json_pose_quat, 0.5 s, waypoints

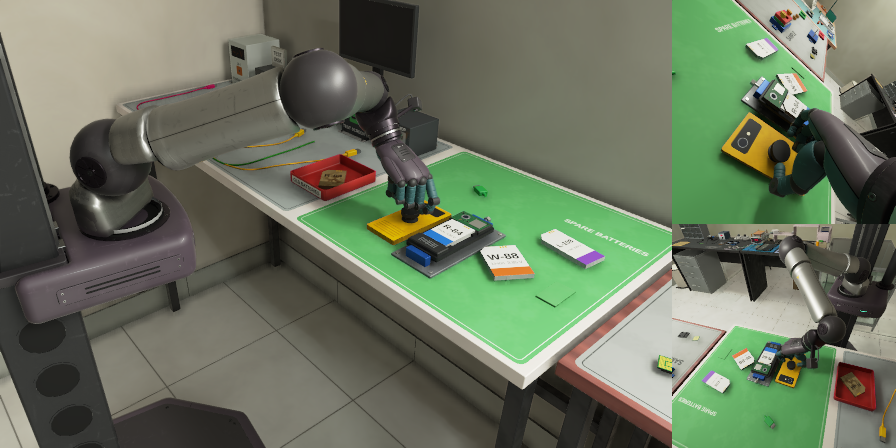R 558 -107 31, 0 0 -100, 13 -99 0, 29, tips 16 17 107, 16 77 108, 6 44 74, -10 40 66, -22 39 59. Camera -61 -857 572, 44 74 -51, 85 -52 0
{"arm": {"position": [0.558, -0.107, 0.031], "rotation": [0.002, 0.998, 0.066, -0.001], "gripper": 0.029, "thumb": [0.016, 0.017, 0.107], "index": [0.016, 0.077, 0.108], "middle": [0.006, 0.044, 0.074], "ring": [-0.010, 0.040, 0.066], "little": [-0.022, 0.039, 0.059]}}

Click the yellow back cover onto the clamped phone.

{"arm": {"position": [0.558, -0.111, 0.007], "rotation": [0.002, 0.998, 0.059, 0.000], "gripper": 0.021, "thumb": [0.017, 0.022, 0.107], "index": [0.017, 0.072, 0.108], "little": [-0.021, 0.039, 0.059]}}
